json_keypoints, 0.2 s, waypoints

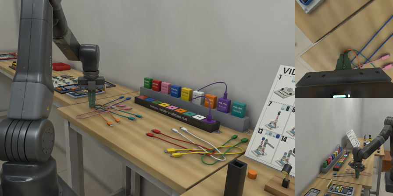R 427 280 15, 0 0 -100, 88 -48 0, 2. Base. Camera -130 -672 385, 65 70 -29, 74 -67 4
{"arm": {"points": [426.4, 280.6, 135.3, 417.2, 285.5, 15.2, 436.5, 275.0, 15.3]}, "base": [0.0, 0.0, 0.000]}

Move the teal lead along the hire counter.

{"arm": {"points": [426.4, 280.2, 151.5, 417.5, 285.1, 31.5, 435.5, 275.3, 31.5]}, "base": [-0.2, 0.0, 0.000]}
